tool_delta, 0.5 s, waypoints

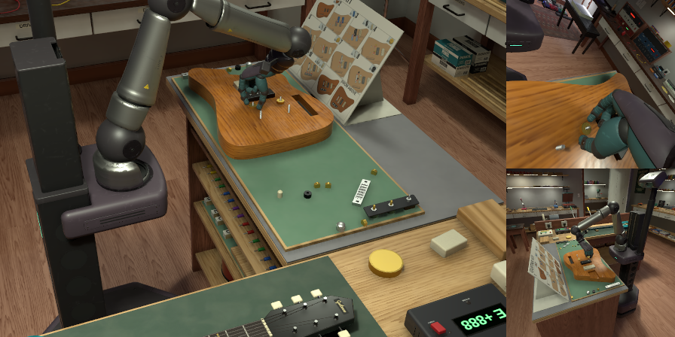R 21 900 1571, 0 100 1, -84 -1 55, 14, tips 15 26 125, 15 68 125, 6 43 74, -10 41 66, -21 39 60. Base. Camera 1831, 1 58 81, 100 -2 0

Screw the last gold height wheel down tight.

R500500502500502465499t500500500i500500500m500500500r500500500l500500500 B500500500
